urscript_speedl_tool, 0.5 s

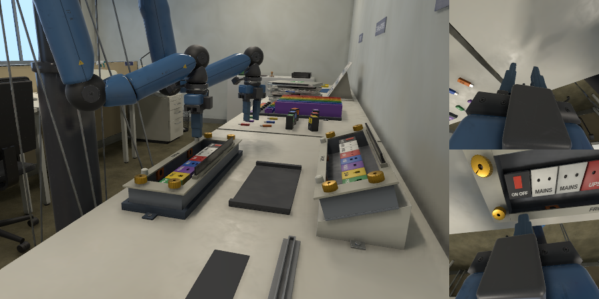R -81 239 1028, 0 100 0, -23 0 -97, 0. L 106 235 1298, 0 100 0, -84 0 -54, 34. Base. Camera 1118, 0 27 96, 100 -2 0

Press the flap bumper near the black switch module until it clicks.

speedl(in_tool([0.001, 0.001, 0.018, 0.00, 0.01, 0.00]), a=5) # right
rq_move(255) # right
speedl(in_tool([-0.001, -0.001, -0.001, 0.00, 0.00, 0.00]), a=5) # left
rq_move(164) # left
set_base([0.000, 0.000, 0.000])
